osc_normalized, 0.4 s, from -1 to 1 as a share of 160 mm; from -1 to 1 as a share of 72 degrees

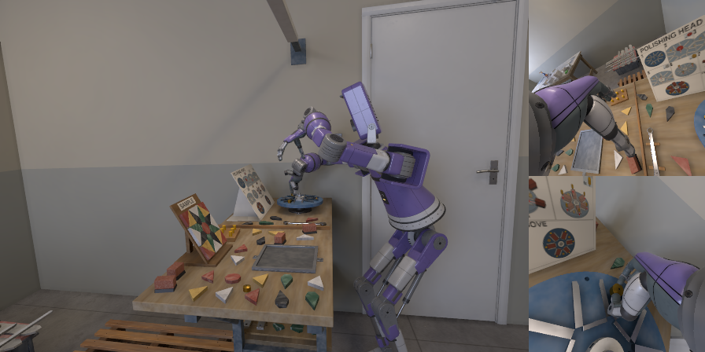R 392 -443 73, 0 0 -100, 2 -100 0, 10, tips 17 29 107, 18 64 108, 7 45 63, -10 43 56. L 479 -79 343, 0 0 -100, -100 0 0, 96, tips 15 12 123, 21 -106 124, 4 -106 125, -13 -107 122. Base. Camera 821 1398 480, -13 -98 -15, -99 14 -5

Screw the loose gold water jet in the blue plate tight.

[-0.001, -0.007, -0.005, -0.002, -0.003, 0.101, 0.71, 0.000, -0.047, 0.014, -0.007, 0.052, 0.019, 0.000, -0.010, 0.005, 0.000, -0.011, 0.005, 0.000, 0.000, 0.000, 0.000, 0.000, 0.000, -1.00, 0.000, 0.000, 0.000, 0.000, 0.000, 0.000, 0.000, 0.000, 0.000, 0.000, 0.000, 0.000, 0.000, 0.000, 0.000]
